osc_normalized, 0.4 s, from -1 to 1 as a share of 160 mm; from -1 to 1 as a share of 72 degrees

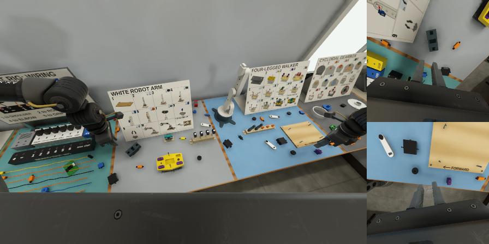R 380 -671 919, 0 1 -100, 53 -85 -1, 22. L 378 326 947, 0 0 -100, -89 -46 0, 19. Base. Head 0 55. Camera 122 0 1474, 57 0 -82, 0 -100 0

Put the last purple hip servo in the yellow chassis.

[0.007, -0.461, -0.195, 0.002, -0.001, -0.145, 0.59, 0.000, 0.000, 0.000, 0.000, 0.000, 0.000, 0.65, 0.000, 0.000, 0.000, 0.000, 0.000]
